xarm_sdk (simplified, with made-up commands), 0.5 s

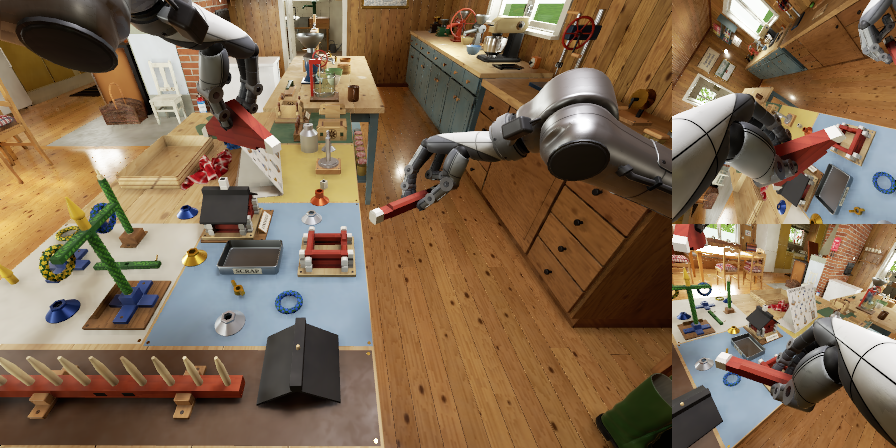R 582 -144 360, -10 40 -91, 86 50 13, 13, tips 16 35 134, 27 64 136, 7 64 135, -11 47 60. L 579 139 503, 25 16 -96, -86 49 -14, 12, tips 16 -35 134, 26 -63 135, 7 -64 136, -11 -46 60. Base. Head 0 38. Camera 145 -6 645, 79 0 -62, 0 -100 0
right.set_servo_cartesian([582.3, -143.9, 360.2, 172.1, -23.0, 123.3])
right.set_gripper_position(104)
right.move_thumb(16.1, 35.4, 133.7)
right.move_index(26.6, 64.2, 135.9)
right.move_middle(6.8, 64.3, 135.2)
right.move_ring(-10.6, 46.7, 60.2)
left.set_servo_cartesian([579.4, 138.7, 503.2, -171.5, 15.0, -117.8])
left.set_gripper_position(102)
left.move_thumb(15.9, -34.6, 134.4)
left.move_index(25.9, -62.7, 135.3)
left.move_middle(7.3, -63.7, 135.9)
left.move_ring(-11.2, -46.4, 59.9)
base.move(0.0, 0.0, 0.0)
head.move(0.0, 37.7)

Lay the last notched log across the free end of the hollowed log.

right.set_servo_cartesian([579.6, -138.9, 362.2, 172.2, -22.7, 123.3])
right.set_gripper_position(4)
right.move_thumb(19.1, 55.4, 126.6)
right.move_index(23.6, 51.4, 130.9)
right.move_middle(6.3, 55.8, 131.5)
right.move_ring(-10.6, 46.8, 60.2)
left.set_servo_cartesian([576.6, 144.1, 503.9, -171.3, 14.7, -117.8])
left.set_gripper_position(0)
left.move_thumb(16.9, -57.8, 125.7)
left.move_index(23.6, -51.0, 130.7)
left.move_middle(6.1, -53.1, 130.9)
left.move_ring(-11.2, -45.6, 60.5)
base.move(11.4, -19.8, 0.0)
head.move(-0.1, 37.8)
